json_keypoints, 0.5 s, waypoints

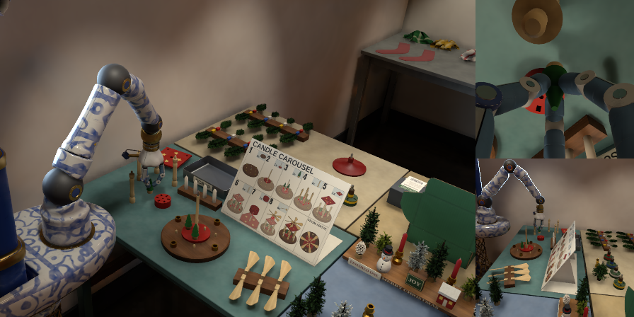R 484 91 824, -1 1 -100, 97 25 -1, 10, tips 0 -13 146, 11 6 146, -11 6 147. Base. Camera -660 -1124 1937, 70 50 -51, 62 -78 9
{"arm": {"points": [485.6, 90.3, 943.7, 469.4, 87.5, 823.8, 498.3, 95.0, 823.5], "thumb": [0.0, -13.0, 146.1], "index": [11.3, 6.1, 146.2], "middle": [-11.4, 6.2, 146.7]}, "base": [0.0, 0.0, 0.000]}

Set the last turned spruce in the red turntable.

{"arm": {"points": [496.1, 19.7, 975.7, 479.3, 23.3, 856.5, 499.2, 21.2, 855.4], "thumb": [0.0, -0.7, 139.6], "index": [-4.4, -1.9, 136.7], "middle": [4.8, -2.8, 136.9]}}
